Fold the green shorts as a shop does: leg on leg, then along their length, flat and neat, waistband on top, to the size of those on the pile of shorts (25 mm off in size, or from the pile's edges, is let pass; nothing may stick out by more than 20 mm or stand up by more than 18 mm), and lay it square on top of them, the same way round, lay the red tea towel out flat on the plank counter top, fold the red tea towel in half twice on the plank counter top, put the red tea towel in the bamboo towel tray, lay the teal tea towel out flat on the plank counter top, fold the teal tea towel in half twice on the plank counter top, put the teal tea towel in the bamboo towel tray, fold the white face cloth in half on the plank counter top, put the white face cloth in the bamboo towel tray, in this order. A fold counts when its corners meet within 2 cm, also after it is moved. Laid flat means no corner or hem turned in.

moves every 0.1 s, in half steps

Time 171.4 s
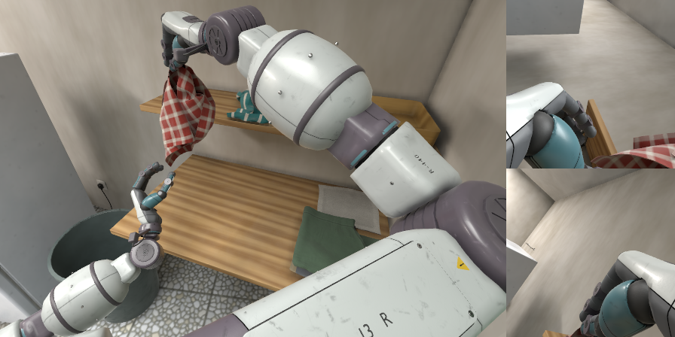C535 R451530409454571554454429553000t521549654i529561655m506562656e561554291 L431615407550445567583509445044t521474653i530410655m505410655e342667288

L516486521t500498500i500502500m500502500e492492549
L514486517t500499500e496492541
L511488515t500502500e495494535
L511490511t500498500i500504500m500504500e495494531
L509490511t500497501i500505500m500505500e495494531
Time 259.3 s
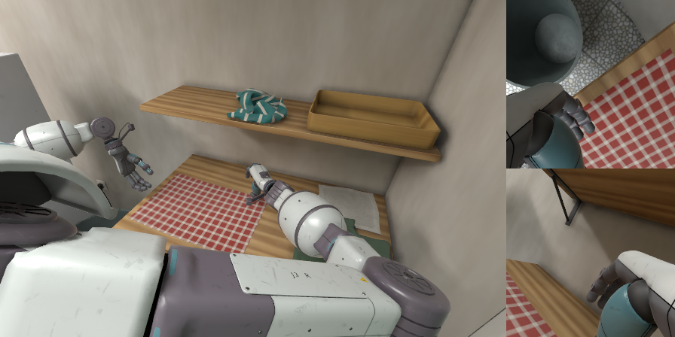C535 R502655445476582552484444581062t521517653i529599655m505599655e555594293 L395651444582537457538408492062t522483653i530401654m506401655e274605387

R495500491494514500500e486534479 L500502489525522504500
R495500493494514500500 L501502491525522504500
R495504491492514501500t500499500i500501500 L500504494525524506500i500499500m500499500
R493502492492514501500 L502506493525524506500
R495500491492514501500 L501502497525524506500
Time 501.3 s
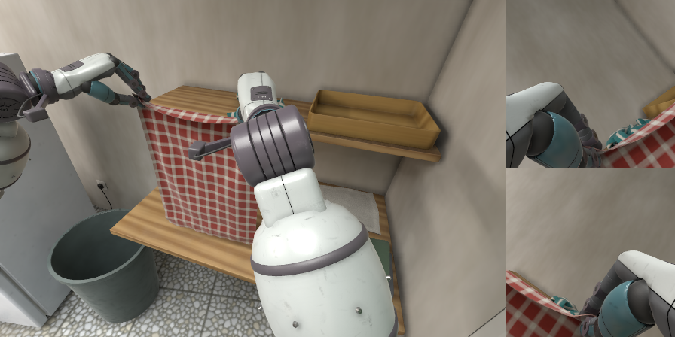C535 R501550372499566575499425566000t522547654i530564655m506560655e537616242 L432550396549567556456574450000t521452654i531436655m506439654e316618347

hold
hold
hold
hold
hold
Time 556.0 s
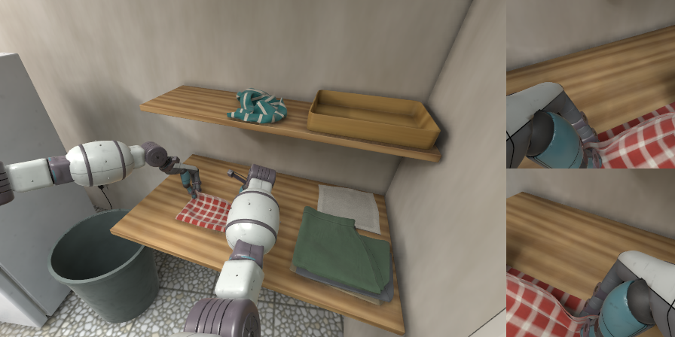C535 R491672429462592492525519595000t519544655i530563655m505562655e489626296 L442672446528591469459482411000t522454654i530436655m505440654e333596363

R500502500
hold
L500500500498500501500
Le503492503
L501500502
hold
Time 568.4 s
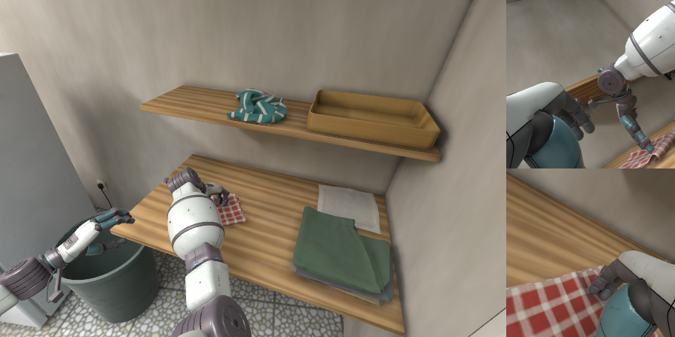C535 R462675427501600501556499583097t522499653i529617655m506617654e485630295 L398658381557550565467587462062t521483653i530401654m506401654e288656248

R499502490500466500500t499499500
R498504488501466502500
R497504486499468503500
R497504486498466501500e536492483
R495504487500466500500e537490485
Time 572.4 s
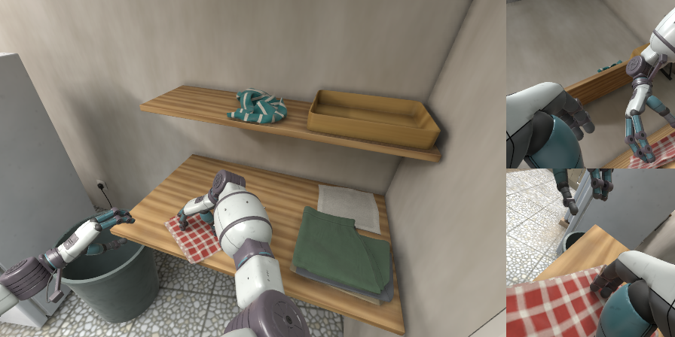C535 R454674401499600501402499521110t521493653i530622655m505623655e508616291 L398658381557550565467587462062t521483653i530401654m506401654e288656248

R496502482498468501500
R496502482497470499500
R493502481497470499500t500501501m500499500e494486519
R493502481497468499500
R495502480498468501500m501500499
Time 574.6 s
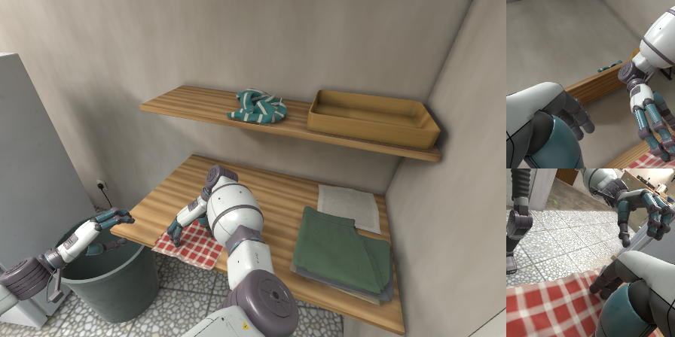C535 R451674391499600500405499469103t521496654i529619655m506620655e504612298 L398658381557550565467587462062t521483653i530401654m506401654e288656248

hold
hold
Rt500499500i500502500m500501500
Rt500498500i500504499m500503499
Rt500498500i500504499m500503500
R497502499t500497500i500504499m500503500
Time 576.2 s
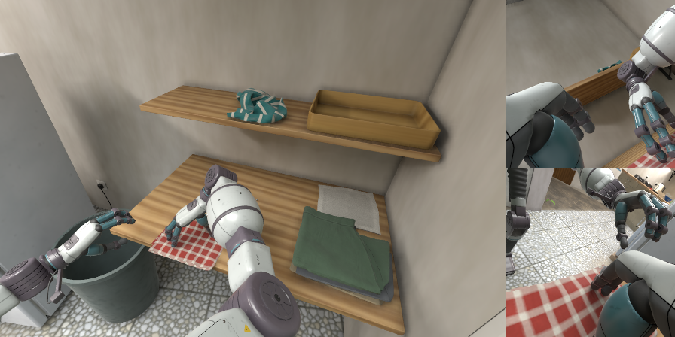C535 R451673391499600500404499472118t522489652i530626655m506628654e505613297 L398659381557549566468587463062t521483653i530401654m506401654e289656247

R506460498499520504500i500498500m500500501 L517520488507500495500
R507460495500526506500t499509502i500497501m500497501 L518520485507500495500
R511466494502530512500t499503500i500498500e537506460 L515520488505500496500
R514476491503532516500t500503500i500496500m500496500 L514518491503500497500t500499500
R519480489503534516500t500501500m500496500 L513514493501500497500i500501500m500501500
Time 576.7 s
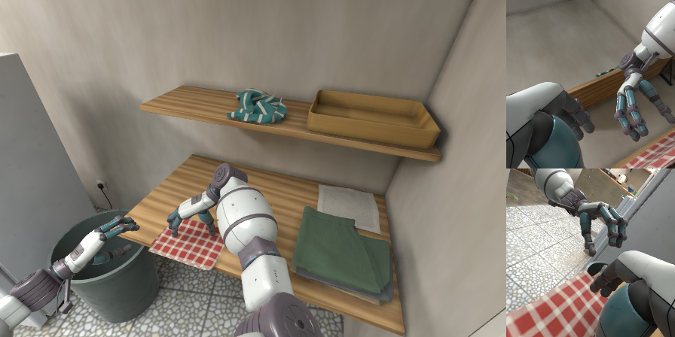C535 R453664389490599502401490496106t521496653i529620655m506624655e513614289 L403663378559544568471590467061t521482653i530401654m506401654e305661237

R522484484503534516500t500503500i500496500m500496500 L510514492501500497500
R523484481506534517500t500503500m500496500 L508512493
R524488477506534517500t500503500i500496500m500496500 L508510493504500499500i500501500m500501500
R525490474504534518500t500503500m500496500 L509510495504500499500t501497500i500502500e535508484
R527490474504532518500t500504500i500496500m500496500 L507508495503500497500t500499500i500501500m500501500
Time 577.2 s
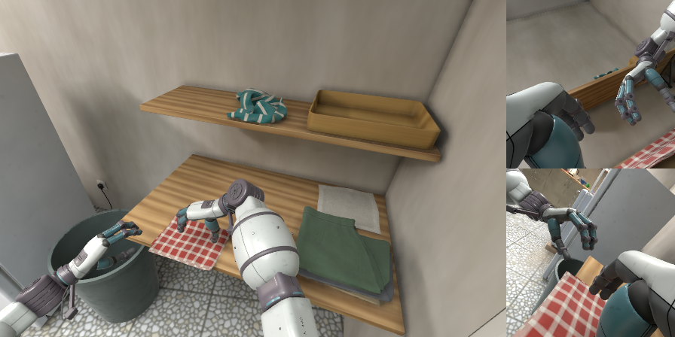C535 R459660384478597511407476526096t522500654i529615655m506618655e522620270 L405666377560541569473591469058t521481653i530403654m506402654e312663233

R527494474504532518500m500496500 L506508498t500498500i500501500
R524494472505534515500t500503500i500496500m500495500 L505506496501500497500t500500501m500501500
R520498472505534515500t500503500m500495500e526514417 L505508496501500497500
R518498473506534517500t500503500i500496500m500495500 L507508495504500499500i500501500m500501500
R516500473506532517500t500503500m500495500 L508508497504500499500
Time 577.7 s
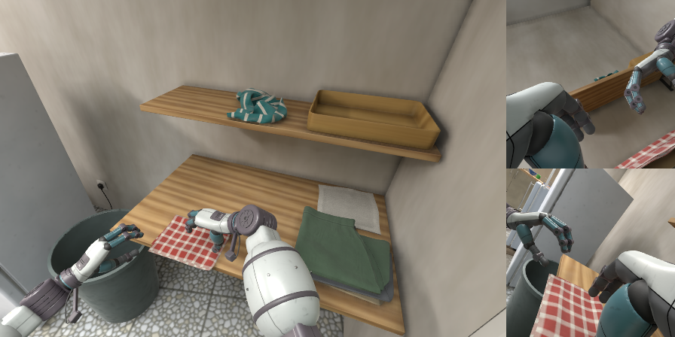C535 R464658378469592523423462551084t522505654i529609655m506611655e529624249 L407668376561538570474592472057t521481654i530404654m506403654e318664231

R514502474508532516500t500503500i500496500m500496500 L508508497t500499499m500501500
R512504473513532514500t500503500m500497500 L506510498501500497500
R506506468517530513500t500501500i500499500m500499500 L505510496503500497500
R502508463519530512500t500506500i500496500m500497500 L507510495503500497500
R501508461521530512500t500501500i501498500 L507508495i500501500
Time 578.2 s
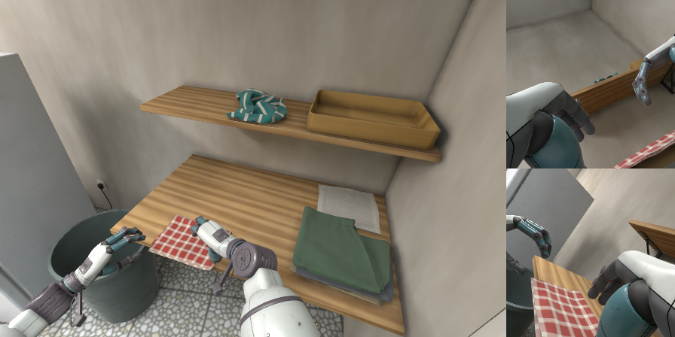C535 R466659371467585541442448563077t522509654i529606655m506607655e530629227 L408670375562535570477594473055t521480653i530404654m506404654e324665229

R501512460521530512500t500503500i501498500m500497500 L508508497504500499500t500497500i500502500m500501500
R499512460521530512500t500502500i500498500 L508508497503500497500t500499500i500501500
R498514463521530512500t500499500i500499500 L508510497t500498500i500501500
R496514463521528512500t500502500i500497500m500497500 L506510498501500497500t500501500e510500499
R494516466521528512500t500501500i500499500m500499500 L505510496503500497500e504500501
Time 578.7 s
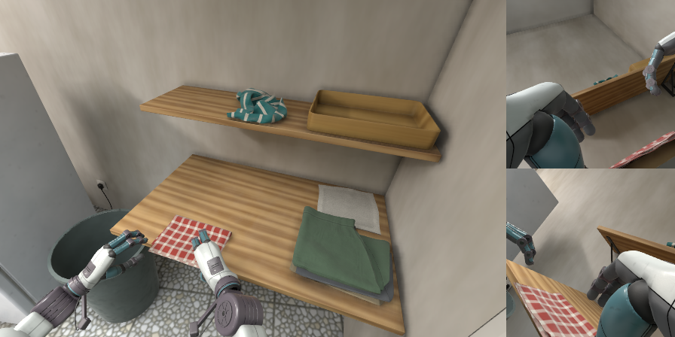C535 R466661361473571565468429563070t522512654i530602655m506603655e523635204 L410672374563532571479595476053t521478653i530405654m506405654e328665228

R496518470521530512500t500505500i500497500m500498500 L508508497i500499500e503500501
R498520475521530512500t500501500m500497500 L508510497504498499500i500500501e503500501
R498520482520530510500t500504500i500496500m500495500e439536453 L508508497504500499500t500499500i500501500m500501500e503500503
R502526487524526508500t500504500e483510483 L509510497503500497500t500497500i500502500e503502503
R500532489528522507500i500496500m500496500e515492507 L510510499503500497500t500499500e504502505
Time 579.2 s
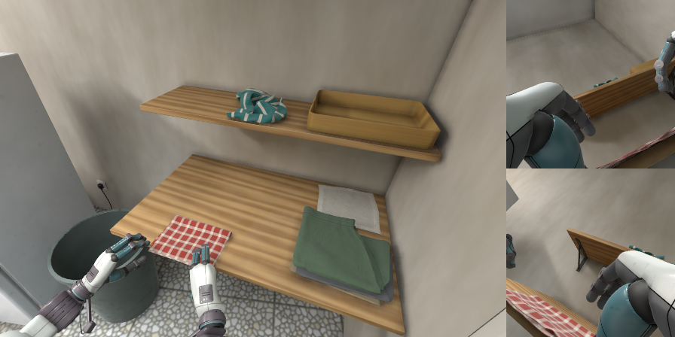C535 R467666356486554583490416553061t522517654i530598655m506598655e511642191 L412674373563529572481596479051t521477653i530406655m506406654e329665229

R506532494533518503500t500504500e521490524 L513508500503500497500t500498500i500502500e505502507
R502542495533516503500t500501500e491512524 L513510502503500497500t500500501i499500500e505502509
R499542496530514502500t500506499i500496499m500497499e474526524 L513510502503500497500i500499500e503502509
R497538497527514503500t500502500i500497500e466530523 L511508500503500497500i500499500m500501500e501502510
R499530498522512503500i500499500m500499500e469526519 L509506501e503502508
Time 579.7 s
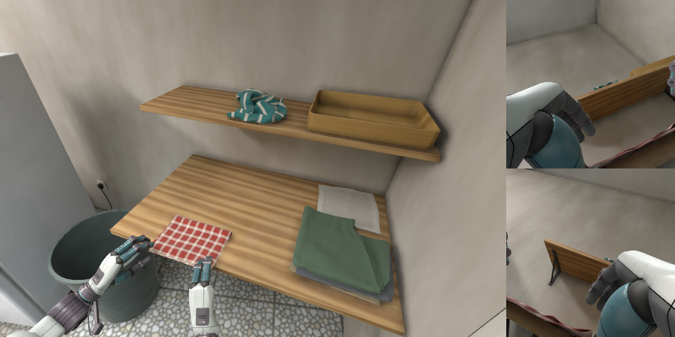C535 R468674356496529596499404529052t522521653i530593654m506594654e510644197 L415676373564525573484597481050t521477654i530406655m506406654e330666231

R499522498515508501500t500504500i500497500m500498500e476520515 L504506501502500499500t500500499i500501500
R500512500t500501500i500499500m500499500e486510507
Rt500503500i500498500
R500500500500500500500t499500500i500501500 L500500500
hold
hold
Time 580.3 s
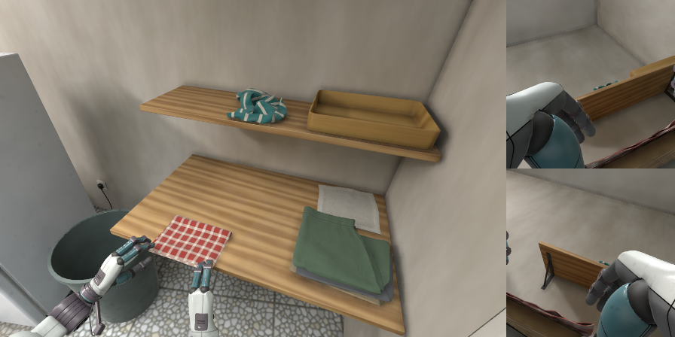C535 R468676355498524597500403524049t521524653i530592654m506593654e507647199 L416676374564524573484597482050t521477653i530407655m506407654e331666232

R499500504t500499500 L501500504
R499500509 L504500505e489502512
R496500514 L505500509e483502519
R497498516 L505500513e486502520
R496496518 L505496515
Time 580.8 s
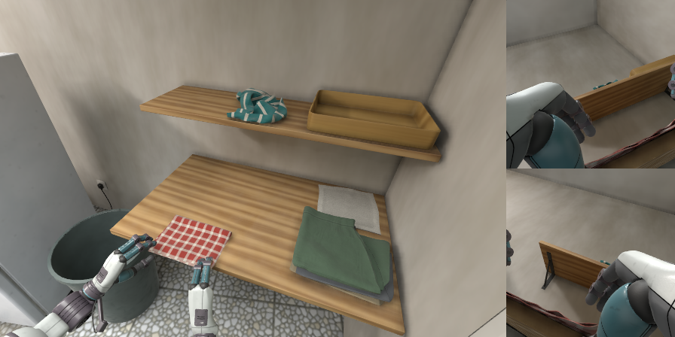C535 R467676358498524597500403524049t521523653i530593654m506593654e506648201 L417676376564524573484597482050t521477653i530407655m506407654e329666235

R498498518 L507498514
R498498518 L508496512
R497496516t500501500 L508494512t500499500m500501500
R496492514 L506492511t500498500i500502500
R498488513t500502500i500499500m500499500 L506490511t500499500i500501500
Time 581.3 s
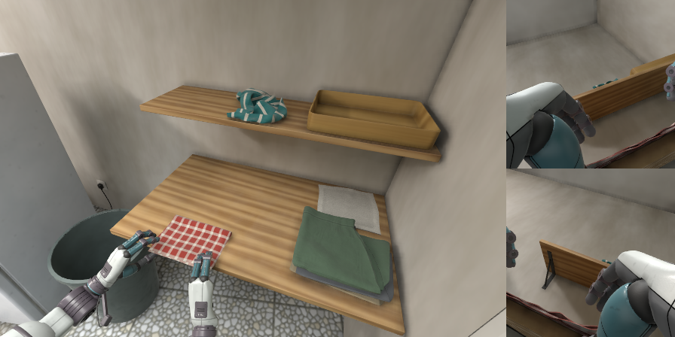C535 R466675363498524597500403524049t521524653i530593654m506593654e505649204 L419675379564524573484597482048t522476653i530408655m506408654e329667238

R499482509t500503500 L505484507t500499500i500501500
R499480504t500507499i500496500m500498500 L503480503t500495500i500503500m500502500
R500480500t500501500i500498500m500498500 L500480500t500498500i500502500
R502478499t500503500i500498500 L500480500t500498500i500502500m500501500
R501480504496500499500t500499500 L503480501497500503500t500494499i500504499m500503499
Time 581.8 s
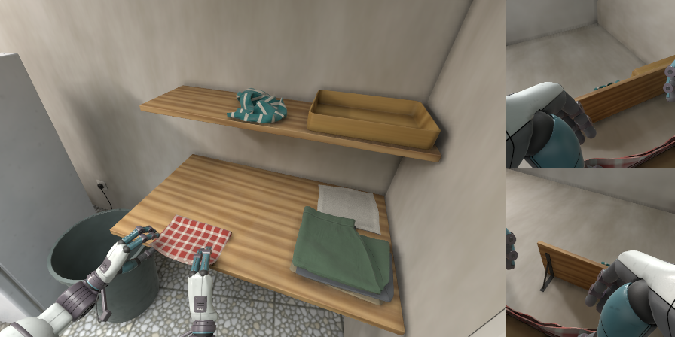C535 R466669364499524597500403524041t521528653i530589654m506590654e505649204 L419670380564524573484597482043t522473653i530411654m506409654e328667239

R503484508489500500500t500501500 L504484505492500507500t500499500i500502500m500503500
R503486514485500501500t500505499i500496500m500498500 L506486511488500508500t500499500i500501500m500501500
R503490516483500500500t500501500i500498500 L505490515489500510500t500496500i500503500m500501500
R504494518485500499500t500502500m500499500 L507494514489500510500t500502500i500499500m500499500
R503496516487500500500t500505500i500497500m500498500 L505498513490500508500t500498500i500502500m500501500
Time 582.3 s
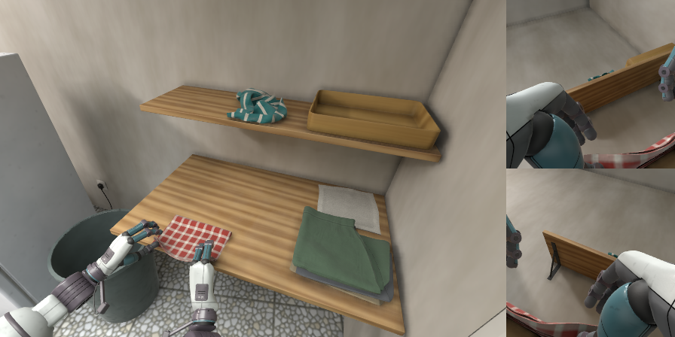C535 R467667367499537593499407537037t521531653i530587654m506589654e504650201 L421668383561537570476593472037t522470653i530414654m506411654e320666243

R504496511492500501500t500499500i500501500m500501500e494504502 L504498511493500505500t499502501i500499501m500500501
R503498508494500500500i500501500m500499500 L503498508495500504500t500499500i501500500
Ri500501500 L501500504497500503500t500501500i500499500m500501500
hold
hold
hold
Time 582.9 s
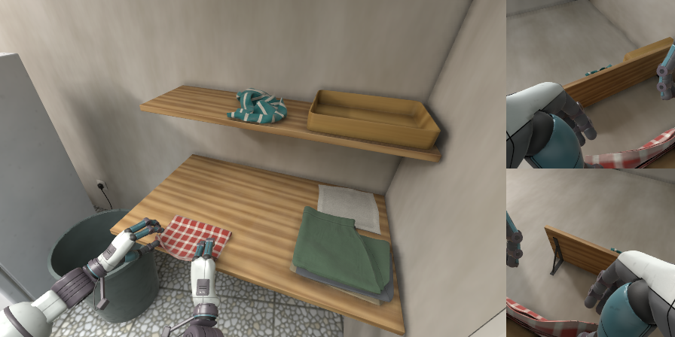C535 R468667369499540591500409540037t521529653i530587654m506587654e502650202 L421668384560541569473591469037t521471653i530413654m506413654e317666247

hold
R501500502496500501500 L501500502496500501500
R501500502491500503500 L501500502492500503500
R501498504487500505500 L501498504487500505500
R501500504483502506500 L499498504482498504500
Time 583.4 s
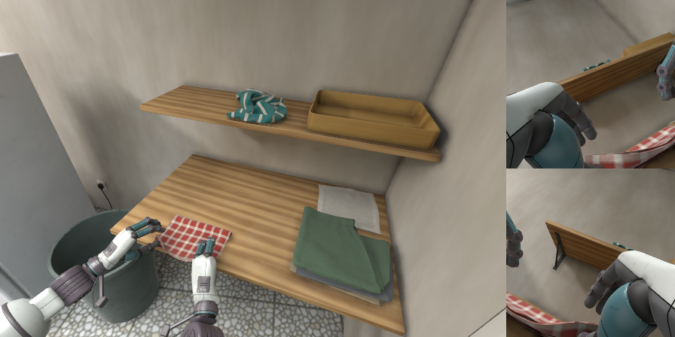C535 R468667369497546589501411546037t521529653i530587654m506587654e499652200 L421668384559545566472589465037t521471653i530413654m506413654e313665250

R502498506485502505500e424534484 L500498506484498503500
R501500502489500506500e431528486 L501498504488500502500
R503496501491500505500e458516494 L501498504489500504500
R503496501491502505500e487506500 L501500504489500504500
R501496504491502503500e525492506 L501500504488500502500
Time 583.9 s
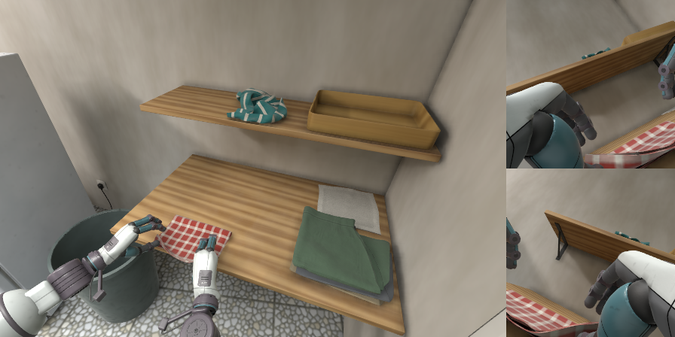C535 R468667370496555583507417555037t521529653i530587654m506587654e485658197 L422669385557556560469583453037t521471653i530413654m506413654e305663257

R499500504485500505500e586464523 L501500504484500503500
R500500506480500509500e639434540 L503498508480498505500
R506500506476500510500 L503498509477498506500
R508506506474500511500 L503502508473500507500
R504500505474500511500 L501498508473500507500
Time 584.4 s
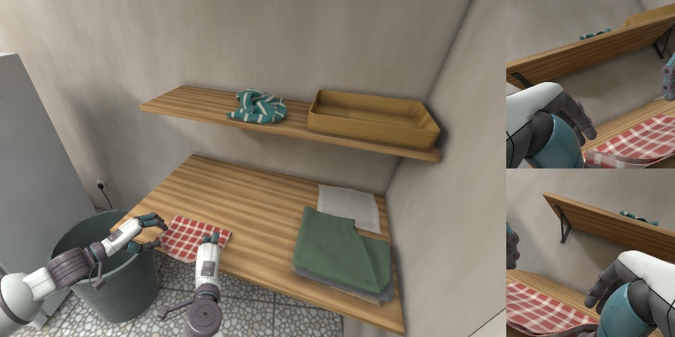C535 R469668371491569572513429570037t521529653i530587654m506587654e513644207 L422669387554569548466570438037t522471653i530413654m506413654e295658271

R502500506474500509500 L501498508473500507500e458464580
R504500505474500509500 L503500508475500507500e468464577
R505498507474500511500 L501500510475498507500e473466573
R502498506480500509500e553448547 L501500508479498505500e482472557
R499500504486500507500e553442547 L499500504484500503500e487480541
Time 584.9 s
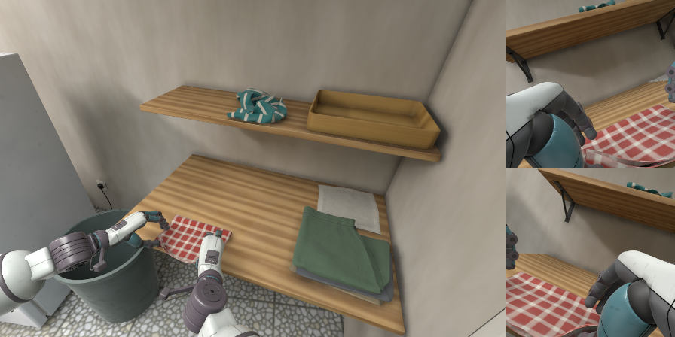C535 R469669372485581557519446582037t521529653i530587654m506587654e530630219 L422670388549581533463554424037t522471653i530413654m506413654e288650288

R499498504489500504500e558428556 L501498502488500502500
R501498504489500504500e562412563 L501498502489500504500
R499498504489498504500e557406567 L501500504491500503500
R503500501491498503500e550406565 L499500504492500503500
R506502500492500503500e536426549 L501502502492500501500
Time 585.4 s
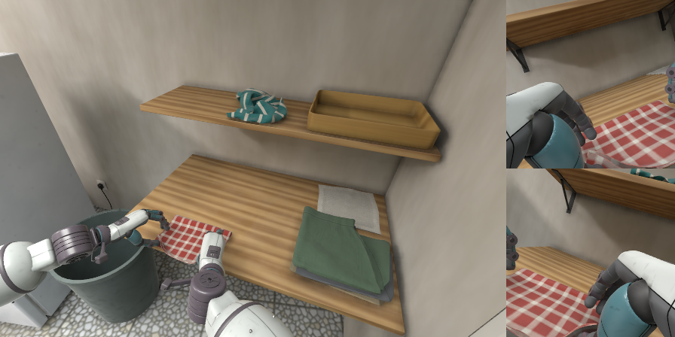C535 R469669372482585550521454586037t521529653i530587654m506587654e543609235 L422670388547584526462546420037t522471653i530413654m506413654e287646294

Re519460525
hold
hold
L500498500
R500500500
Rt500501500i500499500m500499500 Lt500499500i500501500m500501500
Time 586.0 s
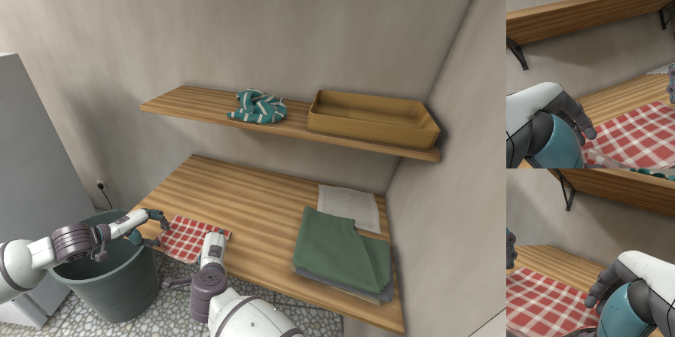C535 R469669372482585549521455587037t521529653i530587654m506587654e546604238 L422670388547584525462545419037t522471653i530413654m506413654e286646296

Rt500502500m499500500 Lt500497500i500502500
R499500498t501506499i500496499m500499500 L499502498t500499500i500501500
R499502496t500502500i500498500m500498500
Rm500499500 L499502498t500497500i500502500m500501500
R499502496t500504500i500498500m500499500 L499502496t500500501i500501500
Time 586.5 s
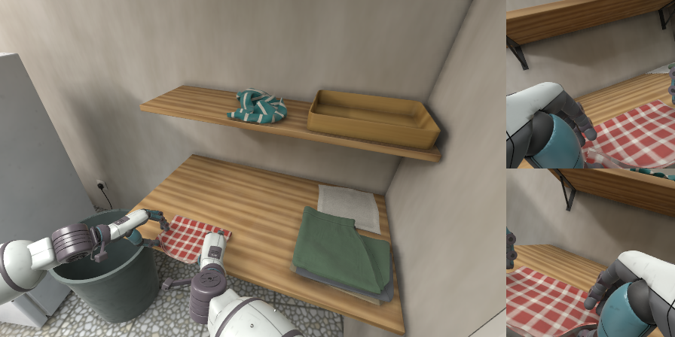C535 R469669371482585549521455587032t522533653i530584654m506586654e546604237 L422670388547584525462545419035t522469653i529415654m506414654e286646295

R499504496t500501500i500499500m500498500 L499504496t500497500i500504500m500504500
R498504494t500503500i500496500m500496500 L499504496t500496500i500505500m500504500
R498504494t499502500m500496500 L499502496t500495500m500505500
Ri500496500m500496500 L499502496t500496500i500505500m500505500
R501504496t500503500i500496500m500496500 L497504497t499496500i500505500m500505500
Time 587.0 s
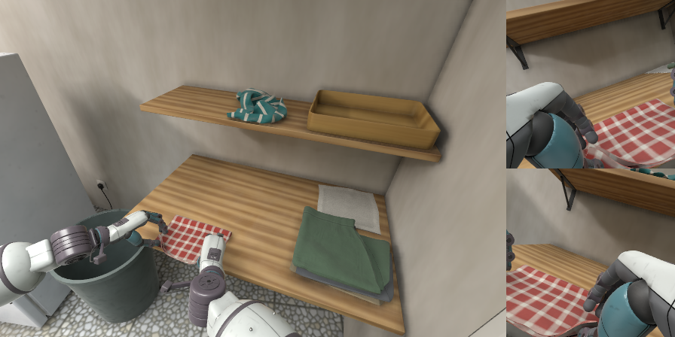C535 R469670370482585549521455587024t521536653i530579654m506581654e546605237 L422671387547584525462545419023t522464653i529421655m506420654e286646294

R501504496i500496500m500496500 L497504497t499496500i500505500m500505500
R498504494t500504500i500496500m500496500 L496504495t500496500i500505500m500505500
R498502494i500496500m500496500 L498504494t500495500i500504500m500505500
R498504494t500503500i500496500m500496500 L498504494t500495500i500505500m500505500
Rt500503500i500496500m500496500 L499502496t500495500i500505500m500505500
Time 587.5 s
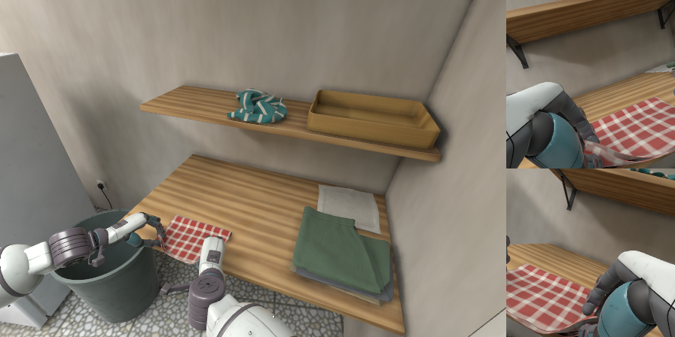C535 R469671369482585549521455587013t521541653i530573654m506575654e546605236 L421672386547584525463545419008t521457653i529429655m506428654e285646293

R499502496t500503500i500496500m500496500 L499502498t500495500i500505500m500505500
Rt500503500i500495500m500496500 Lt500495500i500506500m500505500
Rt500503500i500495500m500496500 Lt500495500i500506500m500505500
Rt500503500i500495500m500496500 Lt500494500i500507499m500505500
Rt500503500i500495500m500496500 Lt500497499m500506499
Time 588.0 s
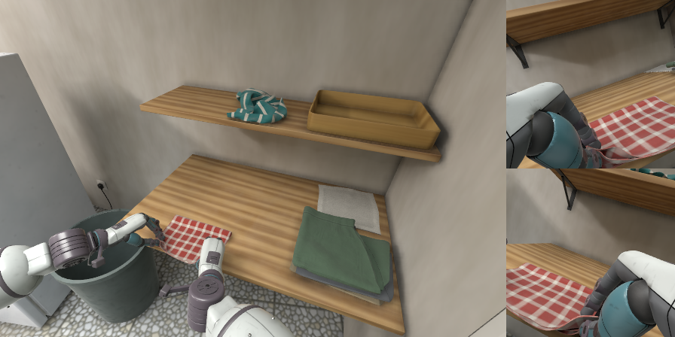C535 R468671368482585549521455587002t522545653i530566655m506568654e546605235 L421672385547584525463545419000t521454655i530434656m506435655e285647292

Rt500504500i500495499m500495500 Lt500490497i500508497m500503498
Ri500495499m500495500 Lt501484495i500511496m500504497
Rt500506500m500495500 Lt502479493i499514495m500505497
Rt500505498m500499499
Rt501512496i499491497m500497498
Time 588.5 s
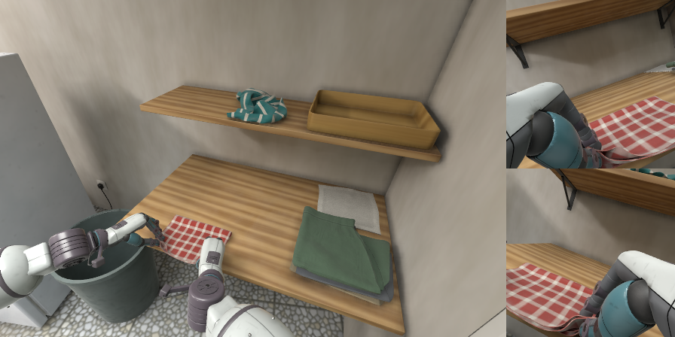C535 R468671368482585549521455587000t521545654i530565656m506564655e546605235 L421672386547584525463545419000t521454654i530436655m505436654e285647293

Rt501518494i499487495m500495497
Ri499487495
hold
Rm501495498
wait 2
R503498503502500499500 L499496503502500499500
R504496505504500499500 L498492507504500499500
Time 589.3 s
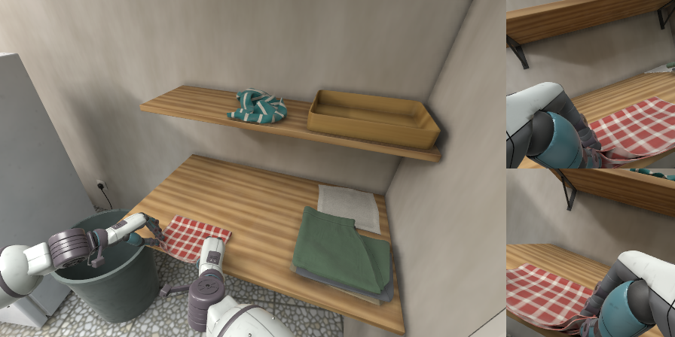C535 R469671369482585550521454586000t521546654i529564655m506563655e546605235 L421672386548584526463546419000t521454654i529436655m505436654e285647292

R507492508506500498500 L498488511506500498500
R508488512508500497500 L499484515508500497500
R512484515509500497500 L500480517509500497500
R512484517509500497500 L500478519511500496500
R511482519509500497500 L503478520511500496500
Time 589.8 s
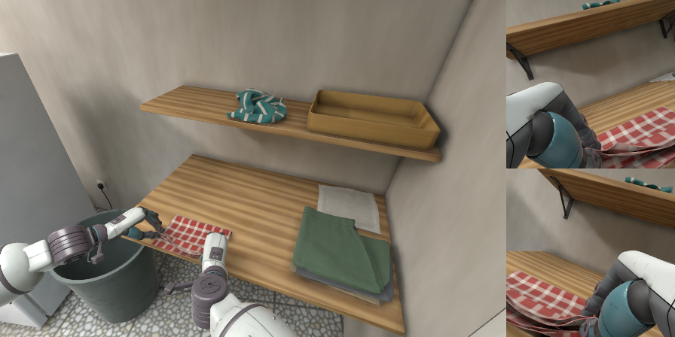C535 R471667373484582555520448583000t521546654i529564655m506563655e545606235 L421667390550581532464553423000t521454654i529436655m505436655e286647292

R507482521509500497500 L505478520509500497500
R507480521509500497500 L505476521509500497500
R507480521509500497500 L505476521508500497500
R507480521508500497500 L507478521508500497500
R507480521508500497500 L507478521508500497500
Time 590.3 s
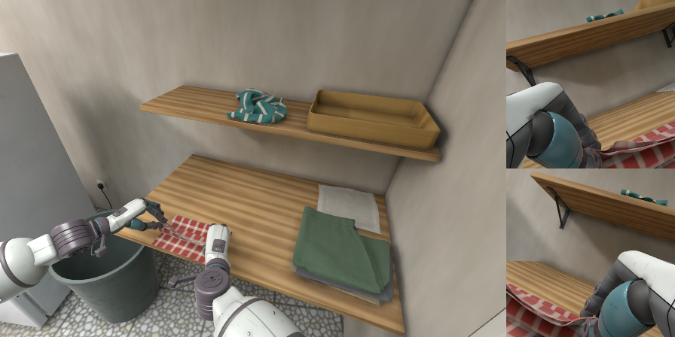C535 R473661378486578561518441579000t521546654i529564655m506563655e545607236 L423661396552577538465559427000t521454654i529436655m505436655e288648294

R508478523508500497500 L507480521508500497500
R508478523508502497500 L508478523508500497500
R507478521508502499500 L507480521508500497500
R506482517508500499500 L506482517508500497500
R505486513 L505488513
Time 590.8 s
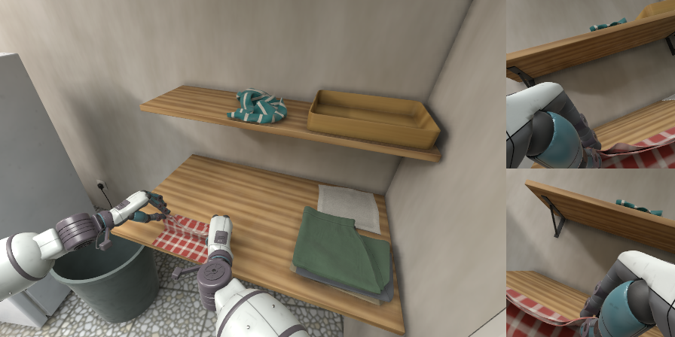C535 R475656384488574567517436574000t521546654i529564655m506563654e544608238 L424656401554573542466564431000t521454654i529436655m505436655e291648296

R503490509504500499500 L503490509504500499500
R502492506 L500494506
hold
R500498500
hold
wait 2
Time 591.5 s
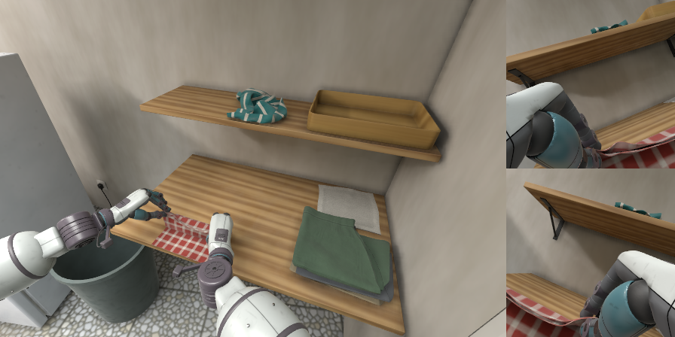C535 R476655385488573567517435574000t521546654i529564655m506563655e544608238 L425655403554572543467565432000t521454654i529436655m505436655e292648297

R501496504 L501496504
R503492508 L501492508502500499500
R505486513501500497500 L503486514
R506482517503500497500 L502482518504500499500
R508478523506500498500 L504478524
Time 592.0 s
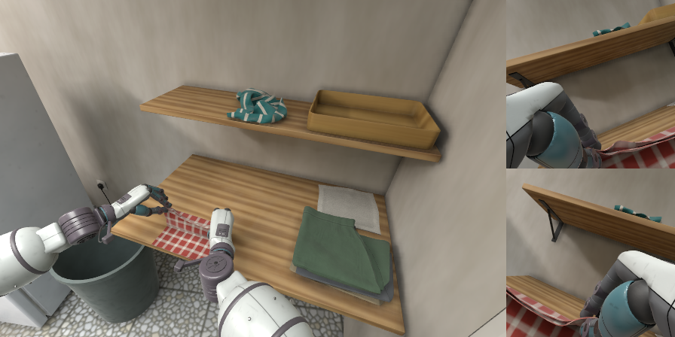C535 R477651388489572569516433573000t521546654i529564655m506563655e544607240 L425651406555571545467567433000t521454654i529436655m505436655e293648299

R509480525 L505480526506500500500
R509480526504500499500 L505478528
R508480529506500498500 L505480528506500498500
R508482529506500498500 L508482529
R510484528506500498500 L508484529504498499500e514494521
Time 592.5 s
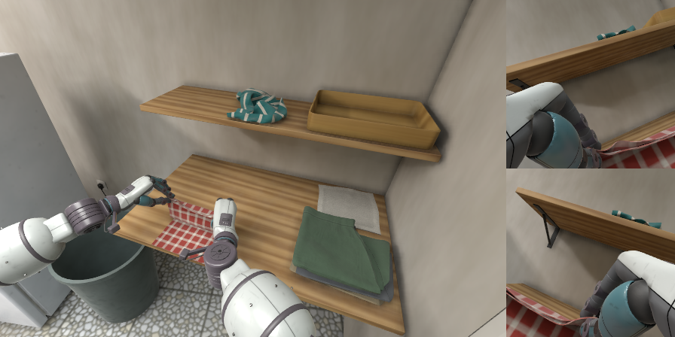C535 R479647395490569572515430570000t521546654i529564655m506563655e543607243 L427646413555569547468570436000t521454654i529436655m505436655e296647304

R512482530 L511482530506500498500
R511484532504500499500 L511484532
R511486532 L511488532504500499500
R511490532504500499500 L509490533
R512496530 L508498529
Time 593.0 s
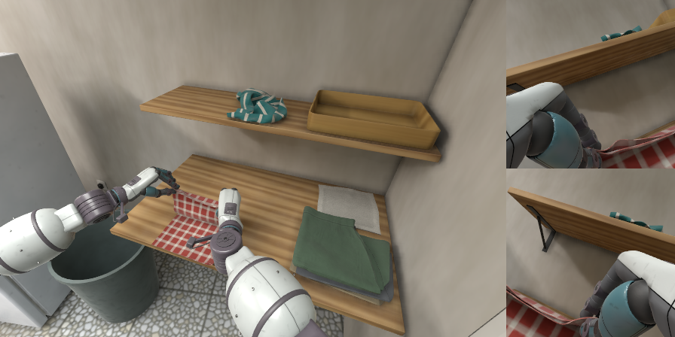C535 R482643404490567574514428568000t521546654i529564655m506563655e542607248 L430643422556567550469572438000t521454654i529436655m505436655e300645310

R508506523 L508502523502500499500
R501510504 L502510506
R495512485 L495512487
R491510469 L489512468
R487510462 L486508460
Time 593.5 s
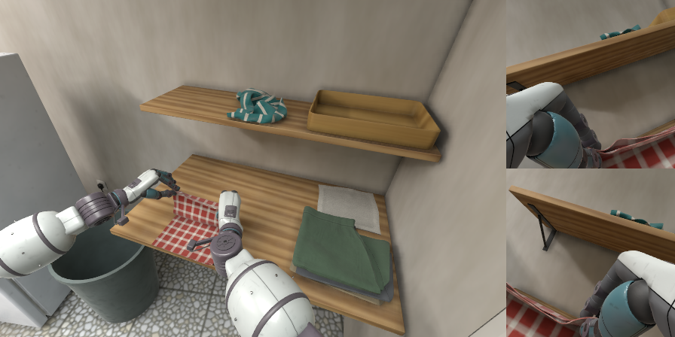C535 R481645403490567574515428567000t521546654i529564655m506563655e541608248 L430645421556566550469573439000t521454654i529436655m505436655e300646309

R486512460 L486512460
R487516464 L488514466
R491518469 L489518470
R490520472 L490520472
R491522474 L491522474
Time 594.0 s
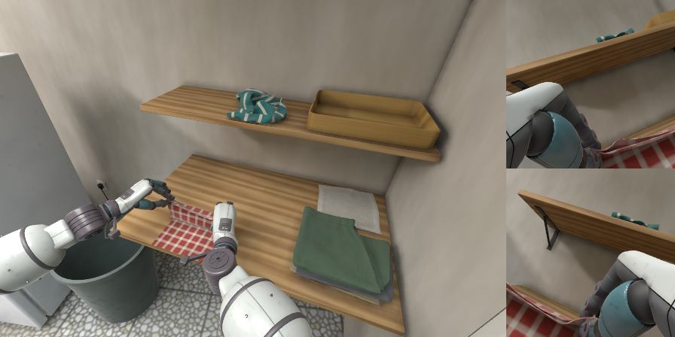C535 R478650393490567574515427567000t521546654i529564655m506563655e541610241 L426650411556566550469573439000t521454654i529436655m505436655e297649300

R491522474 L491522474
R490524472 L491524474
R490522472502500499500 L491524474
R491524474 L490524472502500499500
R491522475 L491522474
